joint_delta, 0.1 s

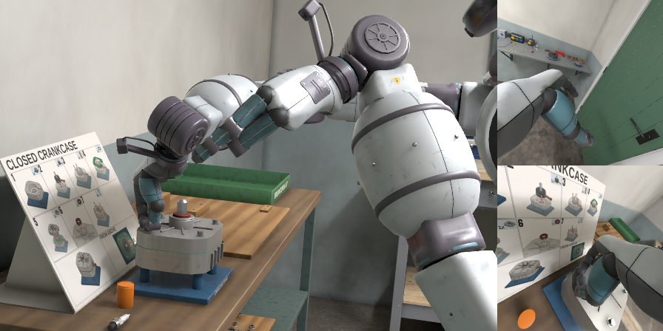R joints 117 2 -95 77 63 -110 129, 780 129 979, 0 -1 -100, 52 -85 1, 0, tips 23 43 134, 28 66 135, 9 57 79. L joints 36 57 33 139 26 -115 109, 531 589 1232, 79 5 -61, 9 -100 4, 68, tips 21 2 153, 21 -118 155, 9 -54 93. Torso joints 438. Base. Camera 272 1553 1380, 21 -96 -17, -97 -23 7

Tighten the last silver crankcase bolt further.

R500499500499500500500500t504519490i503483489m500500499 L500500500500500500500499t500499500i500500500m500500500
